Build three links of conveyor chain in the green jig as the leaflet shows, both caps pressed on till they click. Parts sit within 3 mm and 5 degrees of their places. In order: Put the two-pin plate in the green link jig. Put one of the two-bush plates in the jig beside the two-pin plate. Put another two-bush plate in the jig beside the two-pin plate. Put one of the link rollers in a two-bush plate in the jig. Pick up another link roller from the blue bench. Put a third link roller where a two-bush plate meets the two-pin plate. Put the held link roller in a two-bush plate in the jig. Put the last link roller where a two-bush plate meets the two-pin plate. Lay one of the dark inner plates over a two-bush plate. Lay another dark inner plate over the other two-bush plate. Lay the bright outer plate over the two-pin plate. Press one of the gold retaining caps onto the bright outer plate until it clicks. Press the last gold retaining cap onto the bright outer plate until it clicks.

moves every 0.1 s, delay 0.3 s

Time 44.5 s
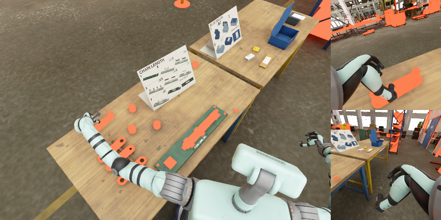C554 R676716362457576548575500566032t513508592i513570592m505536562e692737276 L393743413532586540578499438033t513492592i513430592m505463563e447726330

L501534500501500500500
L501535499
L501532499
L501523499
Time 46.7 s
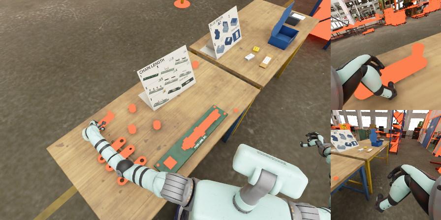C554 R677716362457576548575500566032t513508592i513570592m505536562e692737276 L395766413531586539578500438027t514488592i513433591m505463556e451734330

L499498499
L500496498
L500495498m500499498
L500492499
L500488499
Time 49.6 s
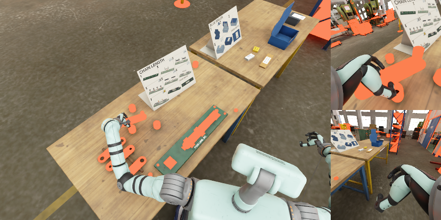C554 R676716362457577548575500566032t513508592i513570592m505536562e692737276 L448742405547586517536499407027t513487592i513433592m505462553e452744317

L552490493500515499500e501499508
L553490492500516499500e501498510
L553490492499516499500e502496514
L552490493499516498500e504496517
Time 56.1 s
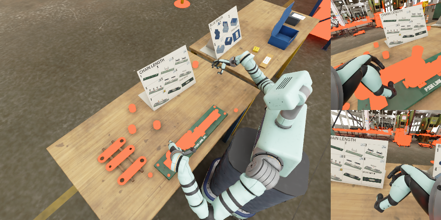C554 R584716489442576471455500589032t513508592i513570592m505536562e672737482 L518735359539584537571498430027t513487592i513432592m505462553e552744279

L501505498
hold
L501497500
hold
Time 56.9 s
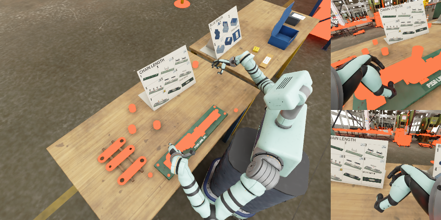C554 R584716489442576471455500589032t513508592i513570592m505536562e672737482 L518742359539584537571498430027t513487592i513432592m505462553e556748280

L501498499
L501500499
L501502499
L500504499
L500506499
L501507500
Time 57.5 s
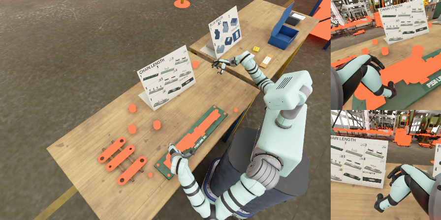C554 R584716489442576471455500589032t513508592i513570592m505536562e672737482 L518743359539584537571498430027t513487592i513432592m505462553e556748280

L501507499
L501503499
hold
hold
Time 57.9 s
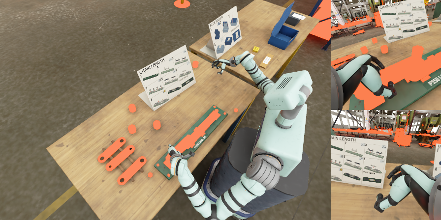C554 R584716489442576471455500589032t513508592i513570592m505536562e672737482 L518747359539584537571498430027t513487592i513432592m505462553e559751281

L501498499
hold
L501500499
L501503499
L501505499
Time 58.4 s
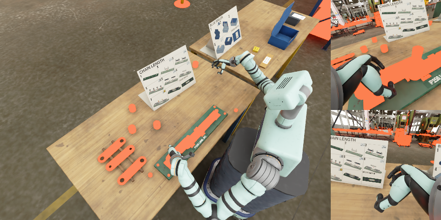C554 R584716489442576471455500589032t513508592i513570592m505536562e672737482 L518748359539584537571498430027t513487592i513432592m505462553e559752281

L501507499e505507505
L501509499e506509506
L501509500e506507505
L501509500e506506504
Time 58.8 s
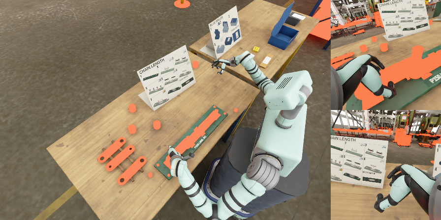C554 R584716489442576471455500589032t513508592i513570592m505536562e672737482 L518751359539584537571498430027t513487592i513432592m505462553e561754282

L501510499
L501509499
L501507499
L501503499
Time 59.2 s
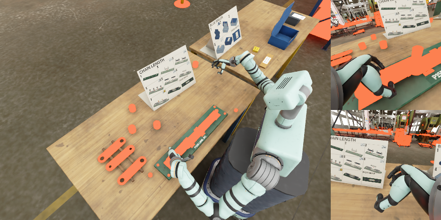C554 R584716489442576471455500589032t513508592i513570592m505536562e672737482 L518756359539584537571498430027t513487592i513432592m505462553e565757283

hold
hold
L501499500500499500500t500491497i502511498
Lt500501500i500501500
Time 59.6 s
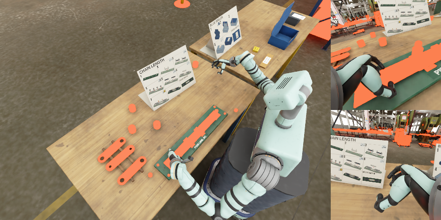C554 R584716489442576471455500589032t513508592i513570592m505536562e672737482 L518760359539584537571498430027t513487592i513432592m505462553e566758284

Li500499501
Lt500502500i500498503
L501493499t500503500i500497504
L501483499i500497504
L501473499t499504499i500498501m500501503e484487496
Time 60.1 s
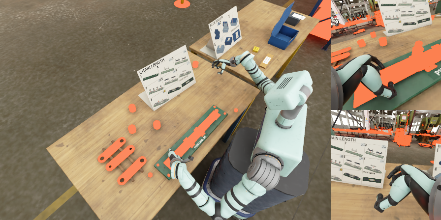C554 R584716489442576471455500589032t513508592i513570592m505536562e672737482 L518760359539584537572498430028t513487592i513432593m505462553e566758284

L501464499t500503500i500500498m500501506e479482495
L500460499t500502500i500501496m500502506e476477494
L499460500500500499500i500501496m500500505e476475495
L494467502501497499500m500500504e479480500
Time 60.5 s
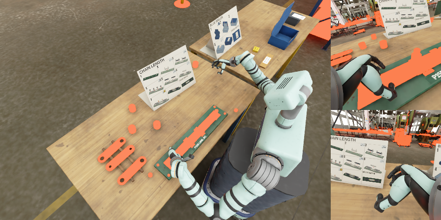C554 R584716489442576471455500589032t513508592i513570592m505536562e672737482 L519751359539584537572497430033t513491592i513428597m505463554e560753281

L485480506501493498500t500499500e485488506
L476492510502489497500m500500502e488496514
L469499513502485497500e490501519
L465503516502482496500e490503523
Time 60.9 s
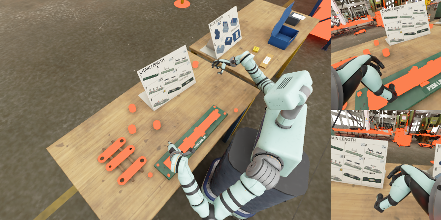C554 R584716489442576471455500589032t513508592i513570592m505536562e672737482 L517737359539584538573497432033t513492592i513430592m505464560e552745280

L462503517503481497500e490502525
L462503516502481498500e491501526
L462503516502481498500e491500528
L462503517502481498500e491499529
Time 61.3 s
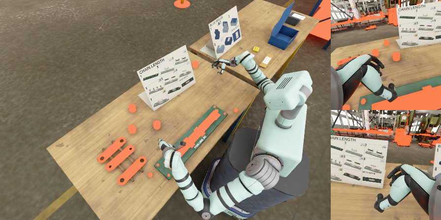C554 R584716489442576471455500589032t513508592i513570592m505536562e672737482 L501736367534580549587493452032t513491592i513430592m505464562e546744290

L462504518501480499500
L462503518501480501500
L463502518501480502500
L463501518501480503500
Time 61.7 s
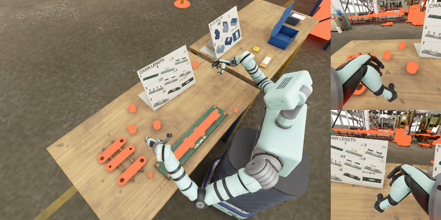C554 R584716489442576471455500589032t513508592i513570592m505536562e672737482 L484738375522577559597490477032t513491592i513430592m505464562e542743302

L464499518500481505500
L466499517499482506500
L469502515499483506500
L477508512500487505500
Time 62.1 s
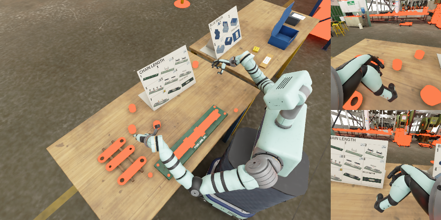C554 R584716489442576471455500589032t513508592i513570592m505536562e672737482 L468739382506577564600491502032t513491592i513430592m505464562e539740312

L487514507500492504500
L494513502500496503500
L499506500
hold
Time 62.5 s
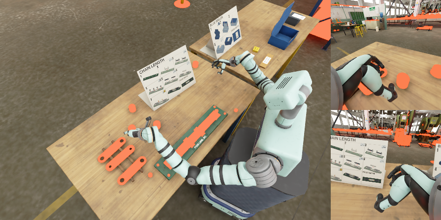C554 R584716490442576471455500589032t513508592i513570592m505536562e672737482 L454741389486577562597497525032t513491592i513430592m505464562e536735323

hold
hold
hold
hold
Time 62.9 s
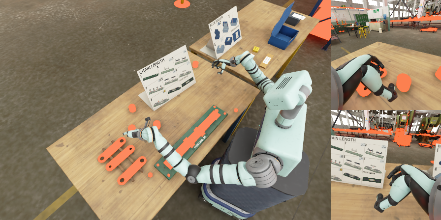C554 R584716489442576471455500589032t513508592i513570592m505536562e672737482 L452744390482576562596500528032t513491592i513430592m505464562e537736324

L500500498
hold
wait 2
Lt500501500i500499501
Lt501503505i500495507m499499510
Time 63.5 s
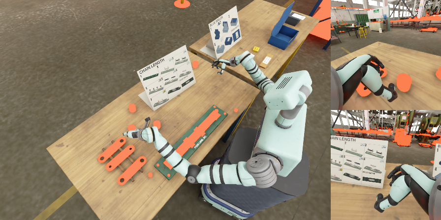C554 R584716489442576471455500589032t513508592i513570592m505536562e672737482 L452745390482577562596500529032t513491592i513430592m505464562e537736324

Lt502510511i502488512m499492527
Lt502515511i503485510m498468540
Lt499515505i505489504m499450531
Lt499508501i502497501m499456515
Lt498504500i502499500m500475502
Lm500491499
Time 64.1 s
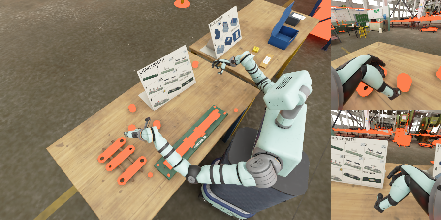C554 R584716489442576471455500589032t513508592i513570592m505536562e672737482 L452745390482577562596500529070t515506604i516412604m504436604e537736324

hold
L500502501500499500500t500491501i500505501m500505500
L498508507i500508501m500510500
L496514514m500505500
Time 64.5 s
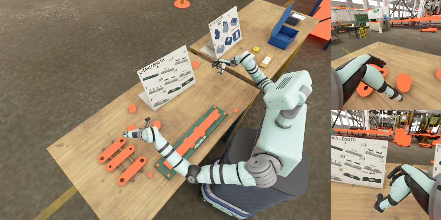C554 R584716489442576471455500589032t513508592i513570592m505536562e672737482 L452745390482577562596500529081t513510603i517411604m503411605e537736324

L495520518i500504500m500504500
L496522518t500496500m500501500
L496518514t500489501i500506501m500504500
L497513511t500499500i500501500m500501500
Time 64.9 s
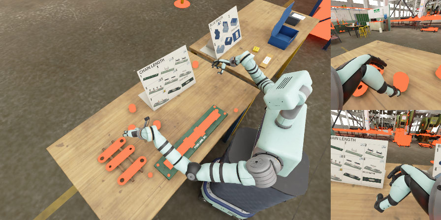C554 R584716489442576471455500589032t513508592i513570592m505536562e672737482 L450750394481577562596500529070t513501604i517419605m503418605e537735327

L498509508t500503500m500501500
L500506504
hold
hold
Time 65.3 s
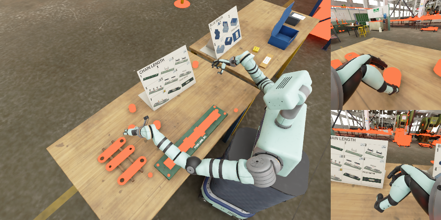C554 R584716489442576471455500589032t513508592i513570592m505536562e672737482 L448759401481577562596500529063t513497605i517422606m504421605e537732334

L501498499
hold
Lt500496500i500504500m500505500
hold
Li500504500m500505500
Lt500497500i500504500m500505500
Lt500497500i500504500m500505500
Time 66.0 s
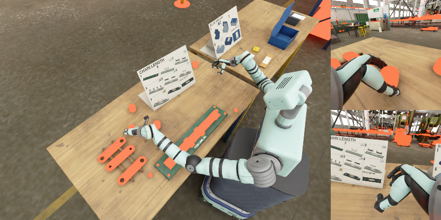C554 R584716490442576471455500589032t513508592i513570592m505536562e672737482 L448760402481577561596500529062t513498605i517423605m504423605e537732335

Lt500497500i500504500m500505500
Lt500497500i500505500m500505500
Lt500497500i500505500m500505500
Lt500496500i500505500m500505500
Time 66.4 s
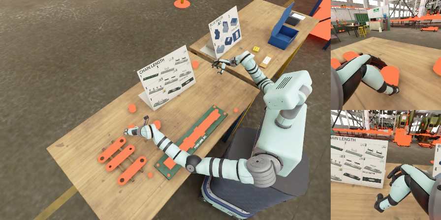C554 R584716489442576471455500589032t513508592i513570592m505536562e672737482 L448760402481577561596500529053t513494605i517428605m504429605e537732335

Li500505500m500503500
Lt500496500i501500500m500500499
Lt500499500i500501500m500501500
Lt501486498i500509498m500506498
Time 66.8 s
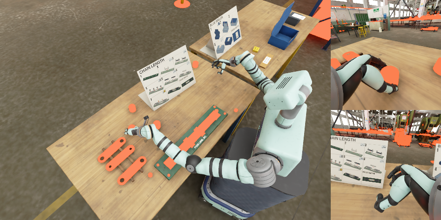C554 R584716489442576471455500589032t513508592i513570592m505536562e672737482 L448760402481577561596500529044t513491605i517433605m504435606e537732335

Lt502472494i499519496m500511498
Lt503463488i499525493m500514496
hold
Lt503463487i500526492m500515495
L501496498
L501494498
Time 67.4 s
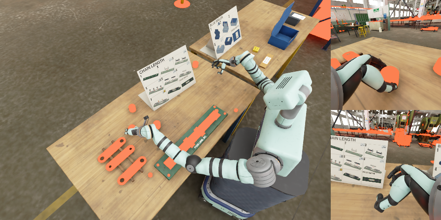C554 R584716490442576471455500589032t513508592i513570592m505536562e672737482 L448760402481577561596500529039t513488605i517436605m503436605e537732335

L501491499
L501487499
L501484498
L502482498
L502482498
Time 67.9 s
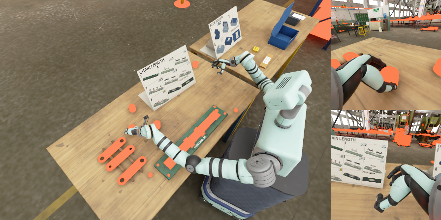C554 R584716490442576471455500589032t513508592i513570592m505536562e672737482 L448759402481577561596500529039t512488604i517436605m503436605e537732335

L501486499
hold
hold
hold
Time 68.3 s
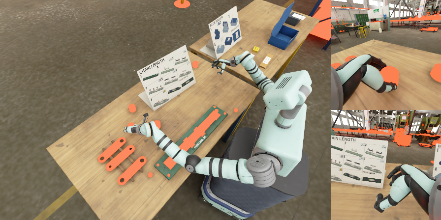C554 R584716489442576471455500589032t513508592i513570592m505536562e672737482 L448752402481577561596500529039t512488604i517436605m503436605e537731335

L502497498
hold
L505496495
L512494489500501500500
L520491480500503500500
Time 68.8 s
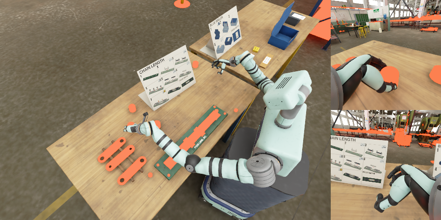C554 R584716489442576471455500589032t513508592i513570592m505536562e672737482 L448751402481577561596500529039t512488604i517436605m503436605e536730335

L529487471500505500500e508523467
L535486466500507500500e510524462
L537485464500508499500e512521462
L538485464500508499500e512518463
